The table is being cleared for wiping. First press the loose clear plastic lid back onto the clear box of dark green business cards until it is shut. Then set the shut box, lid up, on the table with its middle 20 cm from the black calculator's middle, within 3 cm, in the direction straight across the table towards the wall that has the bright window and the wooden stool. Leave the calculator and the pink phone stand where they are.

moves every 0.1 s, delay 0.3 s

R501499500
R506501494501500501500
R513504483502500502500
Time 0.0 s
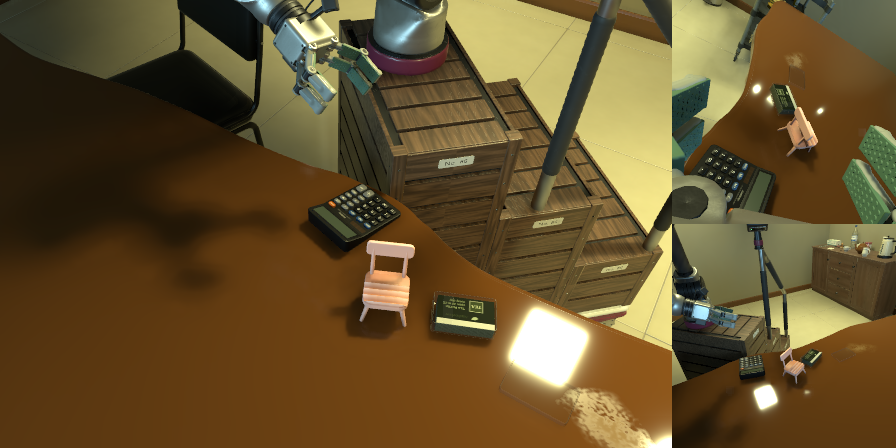C547 R506642453562543435439474425112

R522508471504500503500
R528511461506500504500
R532513455507500505500
R535514453509500506500
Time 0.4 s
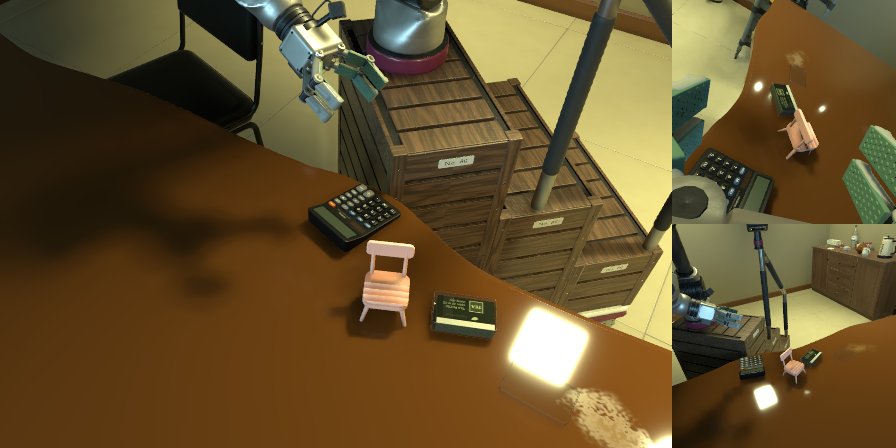C547 R511644446562547436440476424112

R535514453510500508500
R535514453510501508500
R535514453510501509500
R535515452511501509500
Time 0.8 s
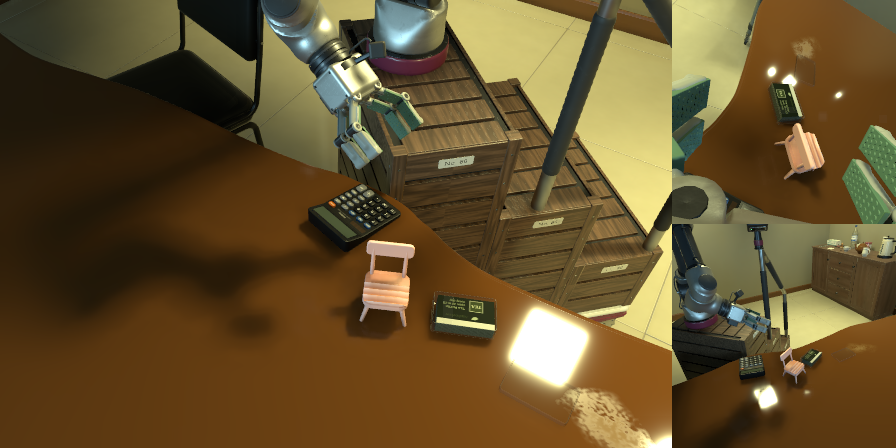C547 R523650428559557443442481421112

R535515452511501509500
R535515452511501509500
R535515452510501510500
R535515453510501510500
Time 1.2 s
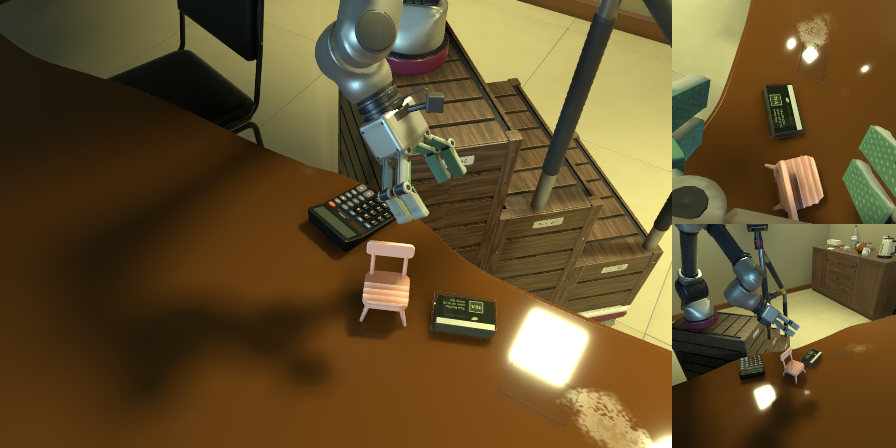C547 R537657407551573454444488418112

R535516453509501509500
R535517453508501508500
R535519454507501507500
R535520455506501507500
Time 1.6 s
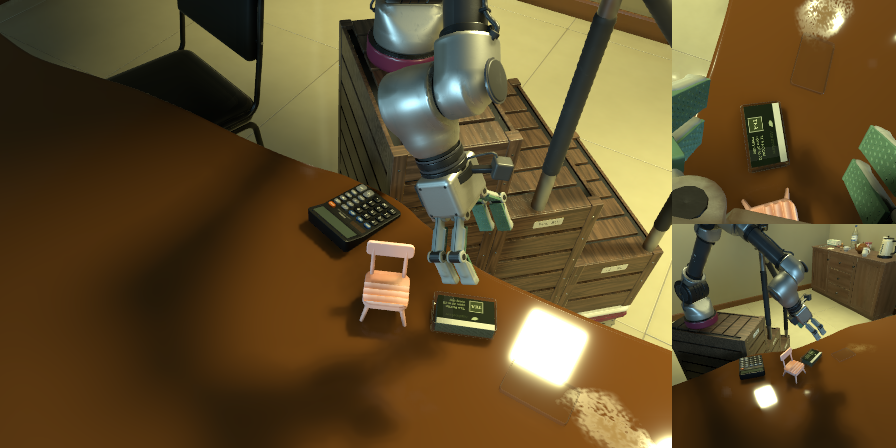C547 R552664386540586468445495417112

R532522458505501506500
R528522464503501504500
R522522473
R516520483
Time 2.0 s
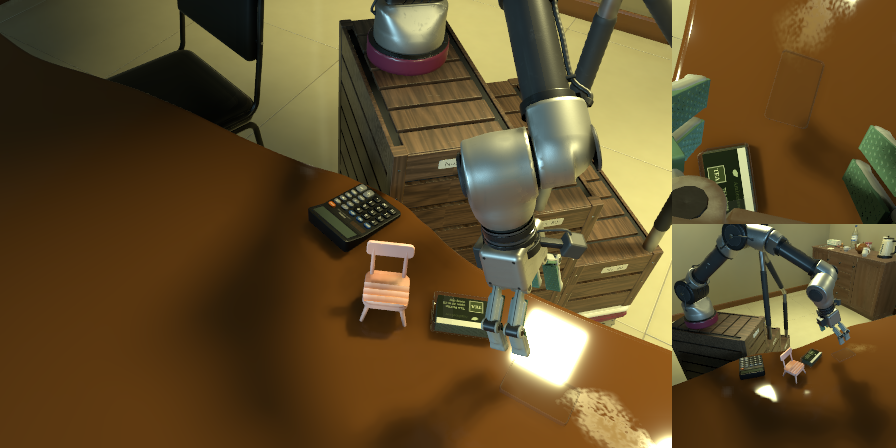C547 R566673365531593479445500417112

R509514491499501500500
hold
hold
hold
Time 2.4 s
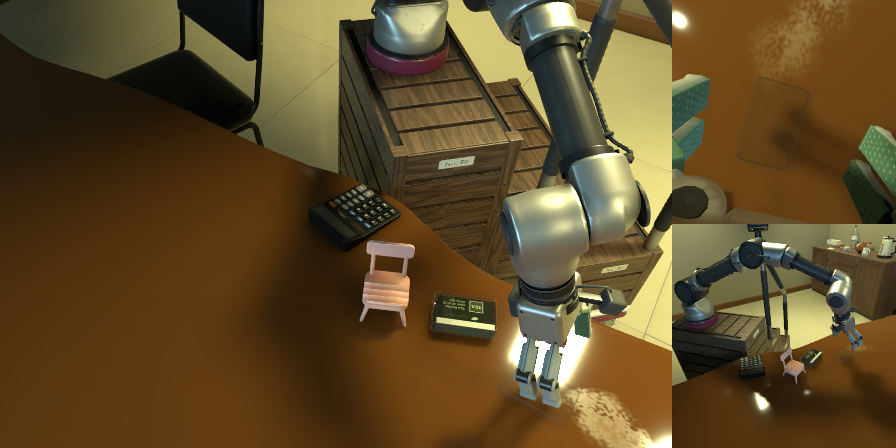C547 R574683355529594481444501417112

hold
hold
R501498501
R501497502
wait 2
